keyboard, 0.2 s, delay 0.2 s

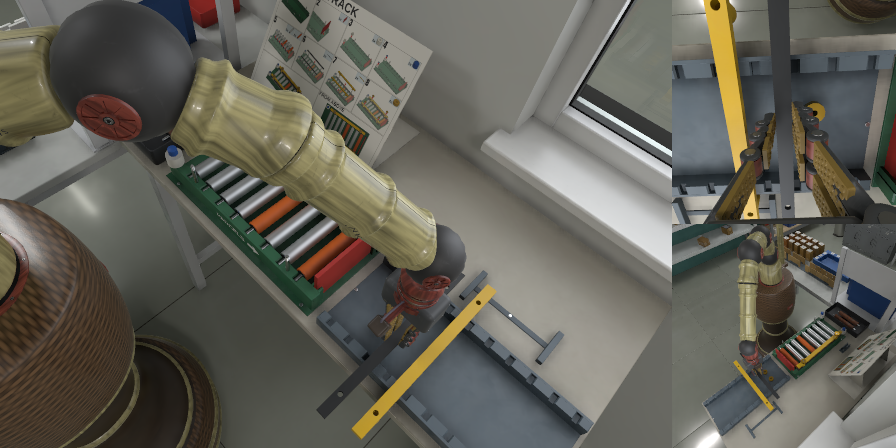R 157 829 316, 0 100 0, -70 0 71, 19. Camera 1694, 5 84 55, 100 -6 0

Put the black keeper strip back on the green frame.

> a14 r31 w19 q5 x9
